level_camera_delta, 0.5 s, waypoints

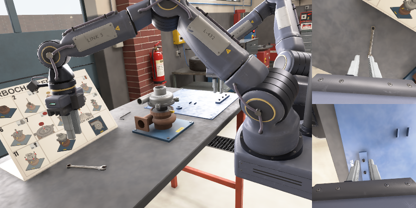R 289 328 1100, -1 100 -1, -78 -1 63, 22. L -263 255 579, 0 100 1, 21 -1 98, 22. Base. Camera 394, -3 32 95, 100 10 0

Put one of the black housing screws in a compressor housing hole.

R503539500501498498500 L500500500 B500500500
